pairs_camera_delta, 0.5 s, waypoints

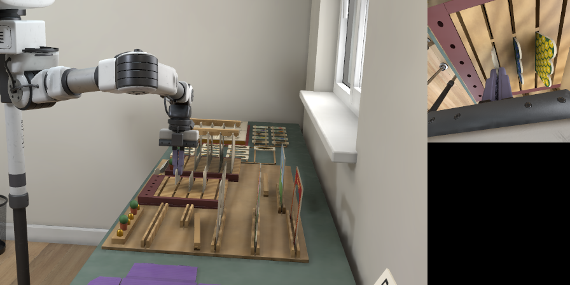R -106 83 1665, -4 99 10, 100 5 -7, 2. Base. Camera 526, 3 -98 -22

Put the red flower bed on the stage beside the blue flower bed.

position x=+0 y=+13 z=+7 grip=-2 | base forward=-1 left=+0 turn_left=+0.0
